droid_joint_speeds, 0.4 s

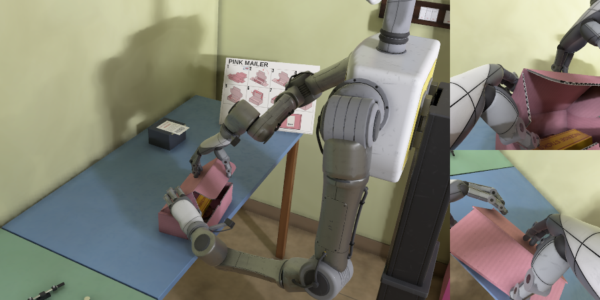R joints 46 31 -76 118 21 -86 79, 519 -9 171, -11 -3 -99, 97 22 -11, 88, tips 10 -1 133, 25 103 135, 6 102 135, -11 98 131. L joints -7 6 -12 81 -51 32 88, 548 102 115, 47 -75 -47, -74 -4 -67, 81, tips 11 -2 134, 25 -100 135, 7 -100 135, -11 -100 131. Torso joints 898. Base. Camera -113 1178 1051, 38 -77 -51, -89 -46 3

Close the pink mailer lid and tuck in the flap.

[0.04, -0.01, 0.06, -0.02, 0.18, -0.03, -0.04, 0.13, 0.000, 0.000, 0.000, 0.000, -0.003, 0.003, 0.000, -0.003, 0.000, 0.000, 0.005, 0.000, 0.00, 0.00, 0.00, 0.00, 0.00, 0.00, 0.00, 0.18, 0.002, -0.004, 0.000, 0.000, 0.000, 0.000, 0.000, 0.000, 0.000, 0.000, 0.000, 0.000, 0.000, 0.000, 0.000, 0.000]
